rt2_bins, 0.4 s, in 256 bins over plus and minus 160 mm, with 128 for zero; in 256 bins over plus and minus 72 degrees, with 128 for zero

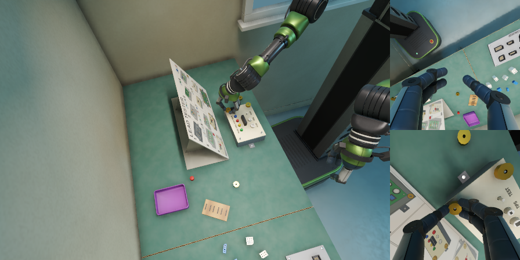R 495 -134 64, 0 1 -100, -74 67 1, 15, tips 0 -18 145, 12 14 146, -12 13 146. L 389 329 269, 0 0 -100, 65 76 1, 29, tips 0 23 145, 12 -22 147, -12 -23 147. Base. Camera 810 422 926, -13 -51 -85, -92 38 -9

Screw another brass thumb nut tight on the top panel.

0 128 128 128 128 127 40 254 128 128 128 128 128 128 128 127 127 128 128 128 128 128 128 197 128 128 128 128 128 128 128 128 128 128 128 128
